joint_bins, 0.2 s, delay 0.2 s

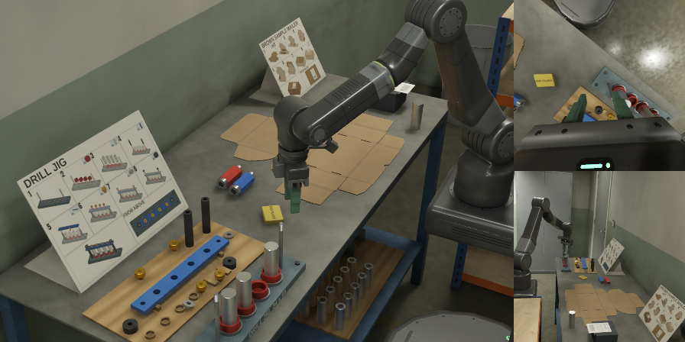R joints -58 41 73 0 65 18, 412 435 190, 0 1 -100, -64 77 0, 47. Torso joints 490. Base. Camera -193 1710 1147, 41 -75 -53, -88 -48 0

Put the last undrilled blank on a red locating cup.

141 113 156 128 115 115 110 128 128 128 128
